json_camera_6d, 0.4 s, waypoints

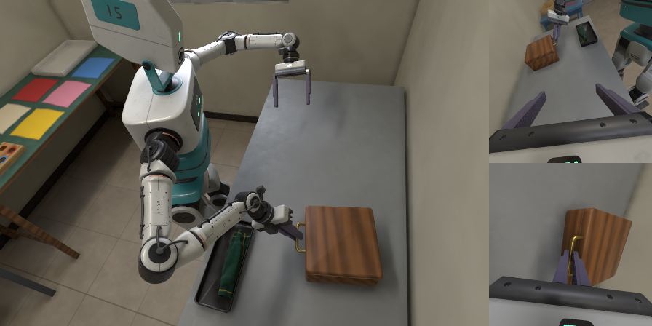R 181 251 995, 67 52 53, 73 -34 -59, 10. L 201 -255 1230, 2 100 4, -91 0 42, 126. Base. Camera 1052, -15 -62 -77
{"right": {"position": [0.181, 0.251, 0.995], "rotation": [0.132, -0.784, 0.607, 0.732, -0.336, -0.592], "gripper": 0.010}, "left": {"position": [0.201, -0.255, 1.230], "rotation": [-0.424, 0.040, -0.905, -0.906, 0.003, 0.424], "gripper": 0.126}, "base": [0.000, 0.000, 0.000]}

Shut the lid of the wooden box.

{"right": {"position": [0.181, 0.250, 0.995], "rotation": [0.138, -0.786, 0.602, 0.727, -0.332, -0.601], "gripper": 0.009}, "left": {"position": [0.201, -0.256, 1.229], "rotation": [-0.423, 0.040, -0.905, -0.906, 0.003, 0.424], "gripper": 0.126}, "base": [0.000, 0.000, 0.000]}
